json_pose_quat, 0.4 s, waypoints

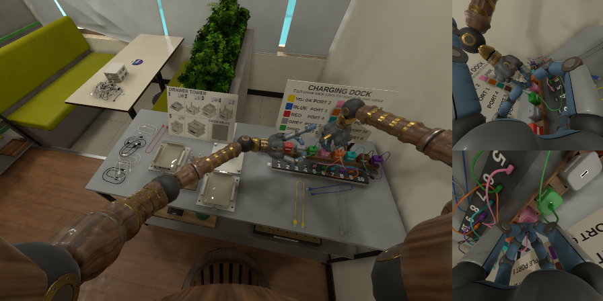R 694 -560 104, 3 -10 -99, 96 -26 5, 0, tips 0 -9 178, 10 3 178, -3 11 178, -14 -3 179. L 608 -373 209, -10 -100 0, -100 10 0, 40, tips 0 30 163, 146 0 158, 0 -30 163, -146 0 158. Base. Head 0 54. Camera 109 -3 886, 59 0 -81, 0 -100 0
{"right": {"position": [0.694, -0.560, 0.104], "rotation": [0.048, 0.793, 0.607, -0.019], "gripper": 0.000, "thumb": [0.000, -0.009, 0.178], "index": [0.010, 0.003, 0.178], "middle": [-0.003, 0.011, 0.178], "ring": [-0.014, -0.003, 0.179]}, "left": {"position": [0.608, -0.373, 0.209], "rotation": [0.523, 0.475, -0.525, 0.474], "gripper": 0.040, "thumb": [0.000, 0.030, 0.163], "index": [0.146, 0.000, 0.158], "middle": [0.000, -0.030, 0.163], "ring": [-0.146, 0.000, 0.158]}, "base": [0.000, 0.000, 0.000], "head": [-0.002, 0.942]}

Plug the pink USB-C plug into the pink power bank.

{"right": {"position": [0.693, -0.560, 0.101], "rotation": [0.043, 0.749, 0.661, -0.015], "thumb": [0.000, -0.002, 0.173], "index": [-0.005, 0.000, 0.170], "middle": [0.000, -0.004, 0.170], "ring": [0.002, 0.000, 0.170]}, "left": {"position": [0.609, -0.374, 0.208], "rotation": [0.523, 0.474, -0.525, 0.475], "gripper": 0.041, "index": [0.147, 0.000, 0.157]}, "base": [0.000, 0.000, 0.001], "head": [-0.001, 0.943]}
